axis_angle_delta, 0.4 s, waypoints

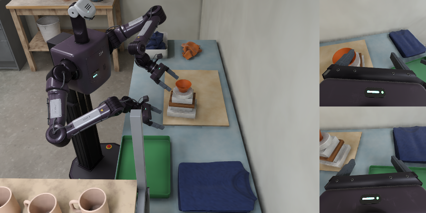R 554 -55 199, 67 47 -57, 57 -82 -1, 110. L 521 149 292, 85 10 -52, 12 -99 0, 110. Base. Camera 1095 -1023 1232, -37 66 -65, 88 48 -1

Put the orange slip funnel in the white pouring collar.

done
